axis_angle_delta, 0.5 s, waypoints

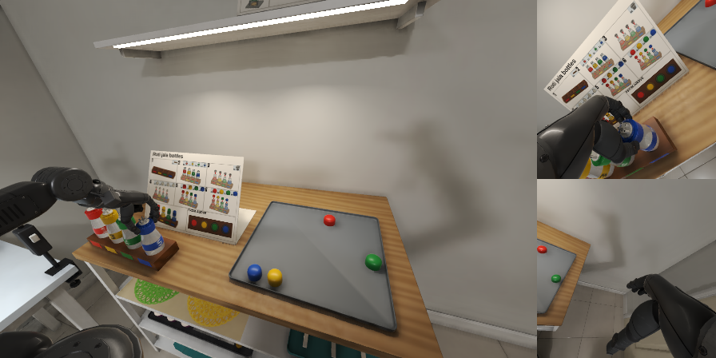R 446 -157 409, 0 0 -100, 100 0 0, 96, tips 15 -12 123, 21 106 124, 4 106 125, -13 107 122, -28 104 102. L 208 642 144, -3 5 -100, -95 -31 1, 37, tips 17 -19 124, 24 -71 125, 6 -71 125, -10 -43 56, -22 -42 51. Base. Camera 120 60 512, 65 58 -49, 63 -77 -7

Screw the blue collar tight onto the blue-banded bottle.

right position: 0.0 0.0 0.0; rotation: -0.27 0.96 0.03 0.3
left position: 1.1 -3.2 -0.6; rotation: 0.95 0.30 0.02 18.9; gripper: 2.2; thumb: 0.2 -3.4 -1.1; index: -0.2 1.7 -0.5; middle: 0.0 1.5 -0.5; ring: 0.0 0.0 0.0; little: 0.0 0.0 0.0
base: 0.0 0.0 0.0
